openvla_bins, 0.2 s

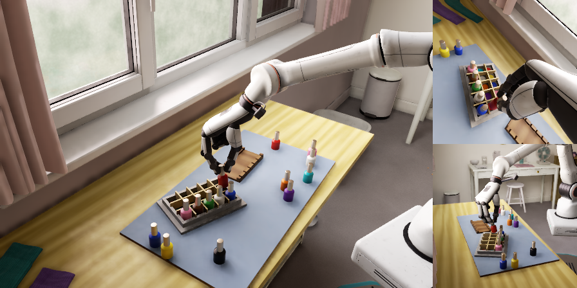R 18 65 1131, 5 90 42, -98 -4 20, 4, tips 22 54 176, 34 80 178, 8 78 177, -15 60 80, -31 59 72. Camera 782, 3 -84 -54

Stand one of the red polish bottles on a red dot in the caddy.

127 130 131 129 128 128 0 128 128 128 128 128 128 128 128 128 128 128 128 128 128 128
